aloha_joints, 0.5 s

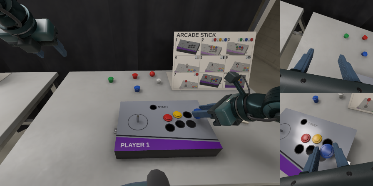R joints 37 61 -36 131 -115 65 13, 438 -163 114, 50 49 -72, 70 -72 0, 33. L joints 83 64 -50 116 -113 103 54, 485 341 281, 59 16 -79, 24 -97 -1, 60. Torso joints 367. Base. Camera 113 9 454, 76 9 -65, 11 -99 0
[1.442, 1.123, -0.871, 2.020, -1.968, 1.799, 0.937, 0.55, 0.649, 1.058, -0.634, 2.292, -1.999, 1.136, 0.227, 0.30, 0.367, 0.000, 0.000, 0.000]

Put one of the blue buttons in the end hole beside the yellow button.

[1.442, 1.123, -0.872, 2.020, -1.969, 1.800, 0.937, 0.55, 0.634, 1.047, -0.648, 2.292, -2.048, 1.130, 0.256, 0.00, 0.367, 0.000, 0.000, 0.000]
